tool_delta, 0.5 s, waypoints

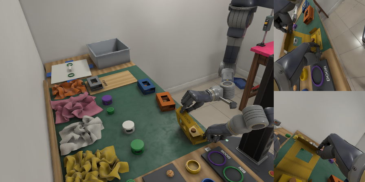R 173 579 675, -73 65 -22, -63 -76 -18, 0, tips 15 42 124, 16 54 125, 6 44 68, -9 40 60, -21 39 54. L 294 686 562, -12 98 -18, 60 -8 -80, 0, tips 33 -78 95, 29 -111 121, 5 -40 64, -10 -37 59, -22 -38 54. Base. Camera 1523, -4 56 83, 100 6 0

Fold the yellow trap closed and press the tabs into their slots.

R501458460465501499500t501511496i502488495m500500496r499501497l500501497 L503501508495500501500t500500500i501507503m500499500r500500500l500500500 B500500500
